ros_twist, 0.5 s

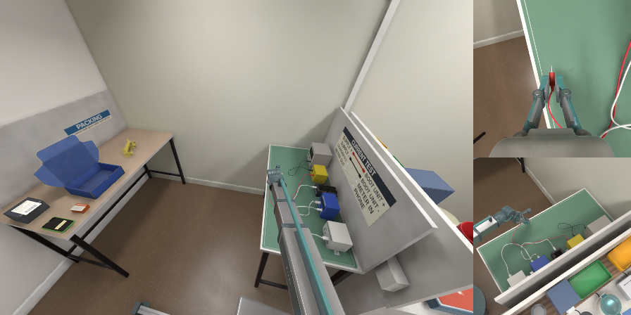R 796 169 56, 49 -3 -87, -11 -99 -3, 10. Base. Camera 36 195 877, 74 23 -63, 29 -96 0

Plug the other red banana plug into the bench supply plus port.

twist: {linear: {x: 0.208, y: -0.047, z: 0.032}, angular: {x: 0.17, y: -0.14, z: -0.63}}
gripper: {position: 0.000}
cmd_vel: {linear: {x: 0.000, y: 0.000}, angular: {z: 0.000}}
